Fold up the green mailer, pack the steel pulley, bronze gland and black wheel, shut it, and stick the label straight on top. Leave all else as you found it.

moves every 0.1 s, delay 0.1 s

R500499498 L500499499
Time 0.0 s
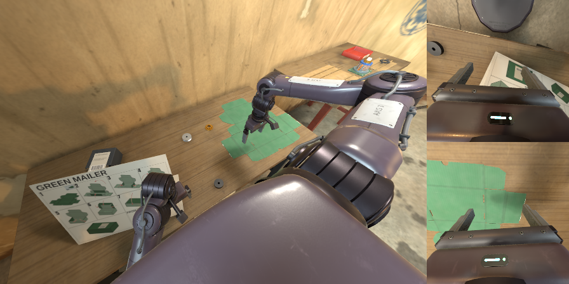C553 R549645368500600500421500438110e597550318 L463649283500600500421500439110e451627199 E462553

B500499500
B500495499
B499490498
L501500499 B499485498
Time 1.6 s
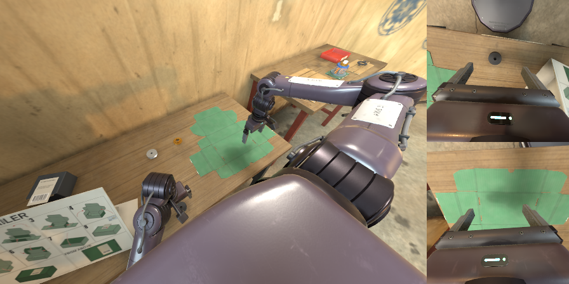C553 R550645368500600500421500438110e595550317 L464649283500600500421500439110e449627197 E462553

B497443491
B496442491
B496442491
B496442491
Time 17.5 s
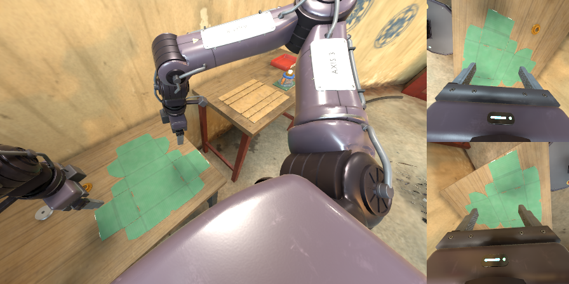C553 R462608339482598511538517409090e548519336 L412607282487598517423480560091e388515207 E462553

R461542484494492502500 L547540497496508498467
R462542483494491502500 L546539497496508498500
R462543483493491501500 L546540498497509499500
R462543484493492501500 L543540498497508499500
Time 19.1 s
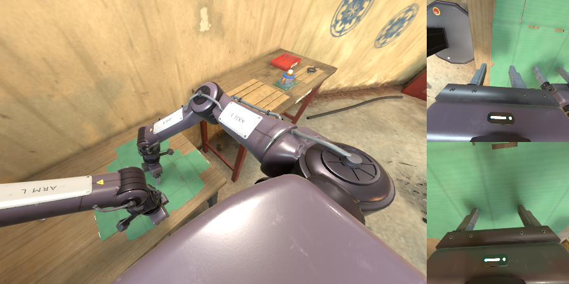C553 R423675324480597484562500422090e499563329 L448657281494599509438489578050e399542251 E462553

hold
hold
hold
hold
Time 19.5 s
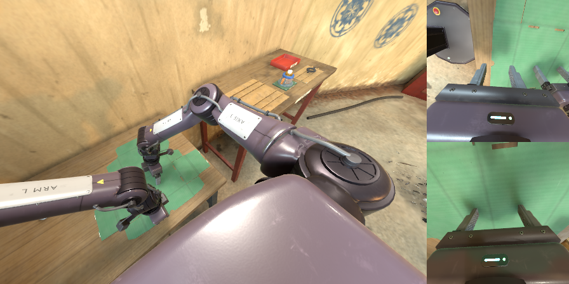C553 R422675325480597484562500422090e498564329 L447657282494599508438489578050e399543251 E462553

hold
L499499501
L499499502
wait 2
L500500500
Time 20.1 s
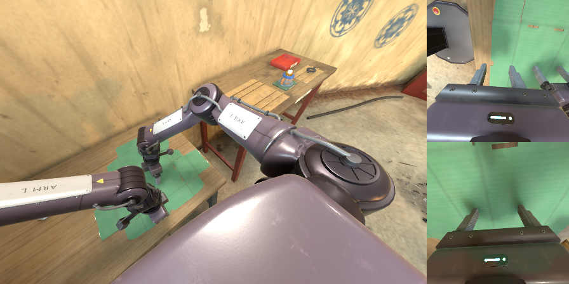C553 R422675325480597484562500422090e498564329 L447657282494599508438489578050e399543251 E462553

hold
R501509499 L499511500
R501511499 L499530501e505518507
R501512499 L499538501e504528507
R501513499 L498532502e498530500
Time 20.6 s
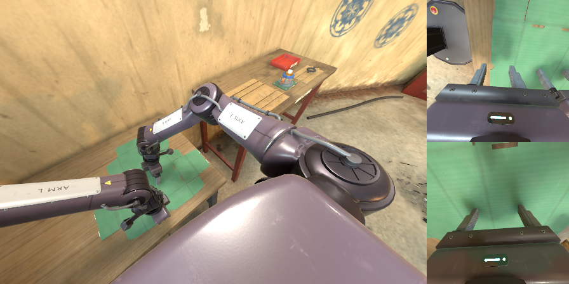C553 R422675325480597484562500422090e498564329 L447665283494599508438489578050e400546253 E462553

R501514499e499513496 L497523502e498526495
L498517501e498521496
L497510503e498514496
L495504506e496508495
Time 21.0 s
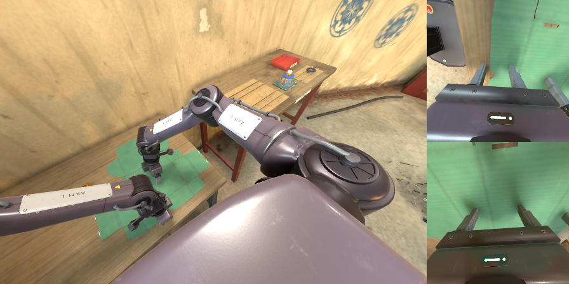C553 R422675325480597484562500422090e498565329 L446675283494599508438490578050e399558253 E462553

R502514498 L494501507e496503496
R503514496 L493500508500500500500e498501498
L493499508
L493497507
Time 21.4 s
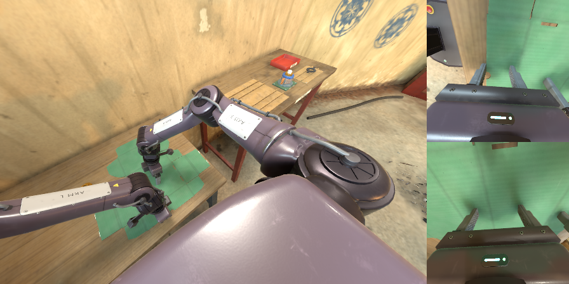C553 R422675326479597484562500422090e498565329 L445676285495600507438492578052e398560251 E462553

L494494507
L495491506
L495488507503500502500
L494486507504500503500
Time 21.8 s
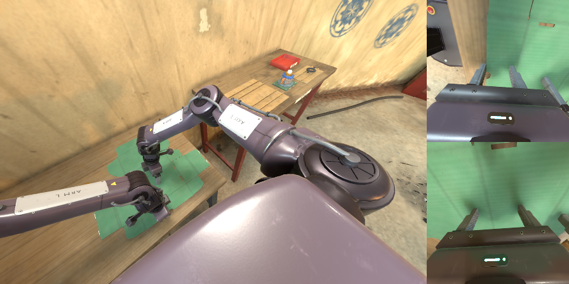C553 R422675326479597484562500421090e498565329 L444673285495600507438492578052e397559251 E462553

L494485508506499505500
L493483509508499506500
R504514495 L496484506508500506500
L495485506508500506500
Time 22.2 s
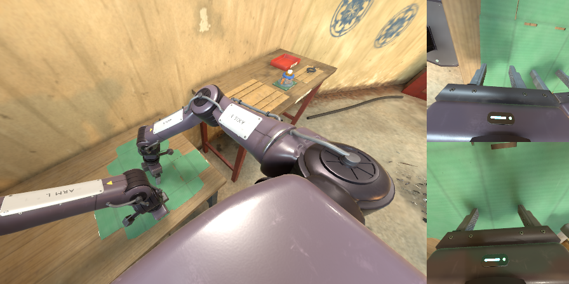C553 R422675325479597484562500421090e498565329 L443667288488598515439481577050e397556250 E462553

R503514496 L494487507506500505500
R502514497 L492490509503500503500
R501514498 L487492508502500501490e496489497
L480493505e491488490
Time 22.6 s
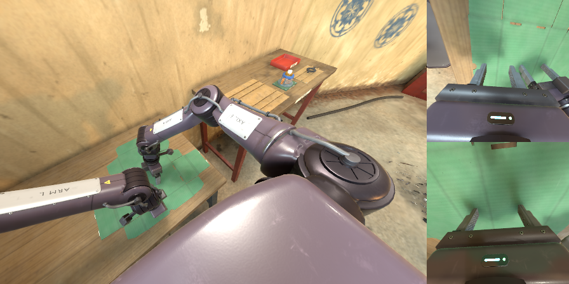C553 R422675325480597484562500421090e498565329 L439662292482596523440471575050e397552251 E462553

L475495502
L473497502500500500500
L473499503501500501500
L474502506502500502500
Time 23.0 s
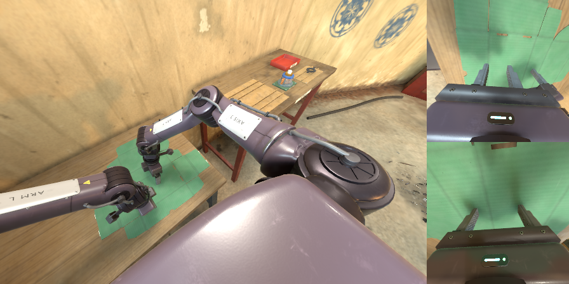C553 R422675326480597484562500421090e498565329 L429660293482595523440470575040e392548245 E462553

L476506510502500502500e491509489
L480509514502500501500e493513492
L483513515502500501500e497513497
L487517514e501511503
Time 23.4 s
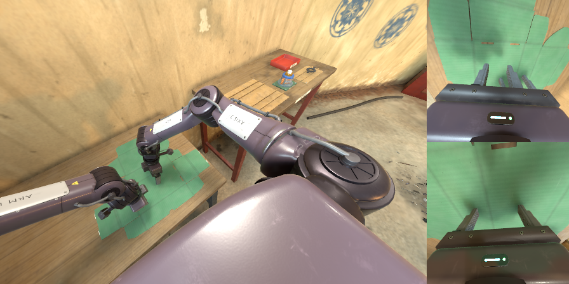C553 R422675326480597484562500421090e498565329 L419662298479594526441467574040e389550241 E462553

L491515511e503508505
Le502505502
L500502501
L500500500
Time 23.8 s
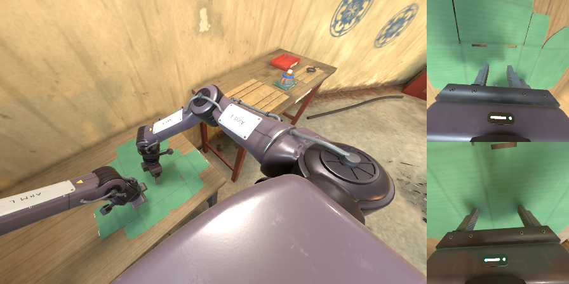C553 R422675326480597484562500421090e498565329 L416667301479594527441466573040e390554241 E462553

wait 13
L499501500
hold
hold
L500501501
hold
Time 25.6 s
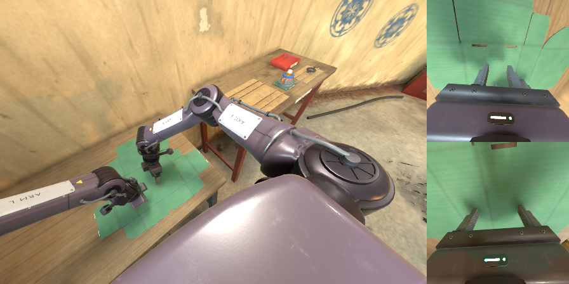C553 R422675326480597484562500421090e498565329 L416667301479594527441466573040e389554241 E462553

hold
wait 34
L500498498
L506490491
L512481484499500500500
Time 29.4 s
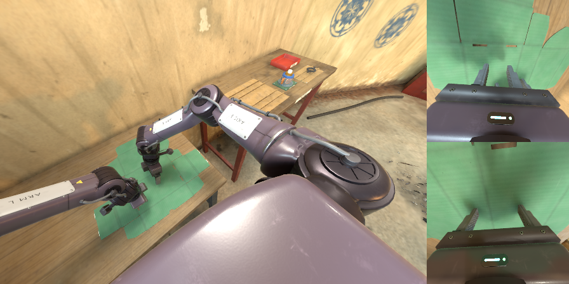C553 R422675326480597484562500421090e498565329 L417666300479594527441466573040e389554241 E462553

L517482478497500498500
L519488473494500495500e496491496
L517490470493500494500
L512491470493500495500
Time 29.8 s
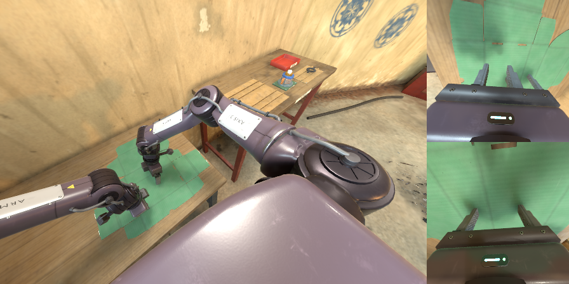C553 R422676326480597484562500421090e498566329 L425660290483596521440473575040e388551239 E462553

L506495481495500497500
hold
L500501500
hold
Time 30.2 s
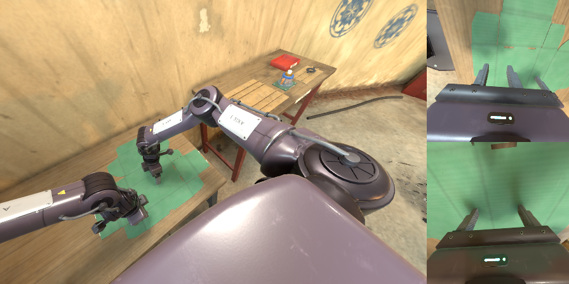C553 R422676326480597484562500421090e498566329 L427658283487598516439479577040e386549236 E462553

L503501500500500499510
L520506500497500497500
L539514500495500496500
L543522501495500496500e522519532
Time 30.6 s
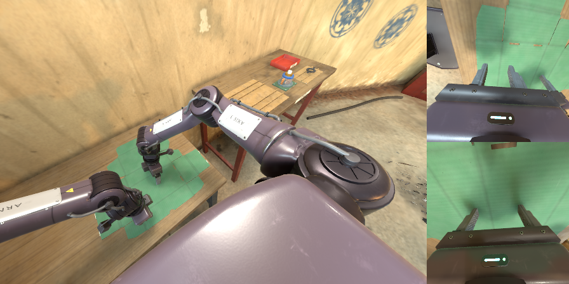C553 R422676326480597484562500421090e498566329 L434660283490599513439483577050e388550238 E462553

L537527500495500497500
L520528500497500498500
L505526501
L498521502
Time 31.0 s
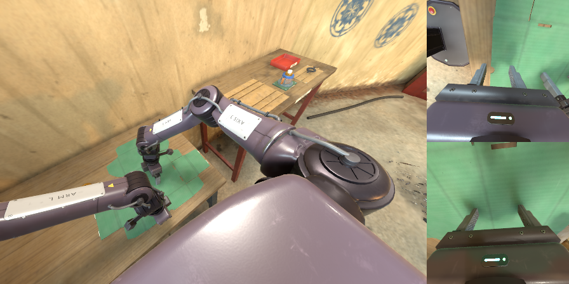C553 R422675325480597484562500421090e497565329 L446671283493599508438490578050e396559249 E462553

L497515502
L496508505
L494502507
R503514496 L492501510
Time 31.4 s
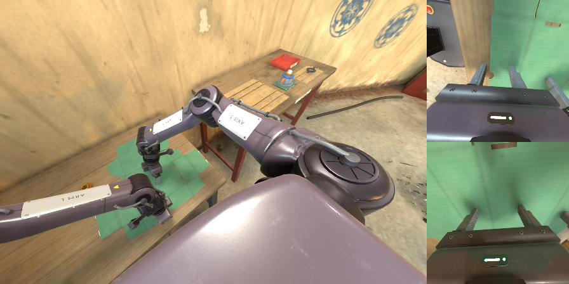C553 R422675326480597484562500421090e497565329 L446676284494600507438490578051e397564250 E462553

R504514495 L492501509
L493499508
L493496507
R504514494 L494493507
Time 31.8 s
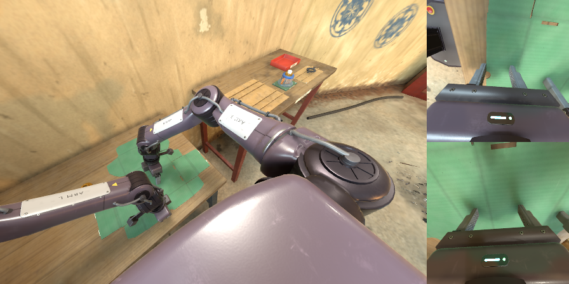C553 R422675326479597484562500421090e498565329 L445676286495600506438492578052e397563250 E462553

L494491507
L493488508504499503500
L493485509506499504500e498486501
L492483510508499505500e500487501
